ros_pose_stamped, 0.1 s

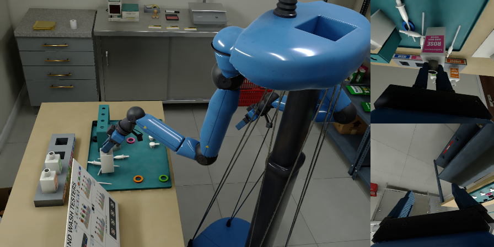R 211 -215 129, 52 0 -85, 0 100 0, 94. L 501 433 160, 46 38 -80, -64 77 0, 23. Base. Camera -500 1137 1160, 51 -63 -58, -74 -67 7
right_pose: {position: {x: 0.2108, y: -0.2152, z: 0.1287}, orientation: {x: 0.000, y: 0.963, z: -0.001, w: 0.271}}
right_gripper: {position: 0.0940}
left_pose: {position: {x: 0.5013, y: 0.4331, z: 0.1596}, orientation: {x: -0.325, y: 0.892, z: 0.106, w: 0.295}}
left_gripper: {position: 0.0228}
base: {forward: 0.0000, left: 0.0000, turn_left: 0.000}

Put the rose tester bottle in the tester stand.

right_pose: {position: {x: 0.2109, y: -0.2151, z: 0.1287}, orientation: {x: 0.000, y: 0.963, z: -0.001, w: 0.271}}
left_pose: {position: {x: 0.5253, y: 0.4454, z: 0.1743}, orientation: {x: -0.324, y: 0.895, z: 0.108, w: 0.288}}
left_gripper: {position: 0.0000}
base: {forward: 0.0000, left: 0.0001, turn_left: 0.000}
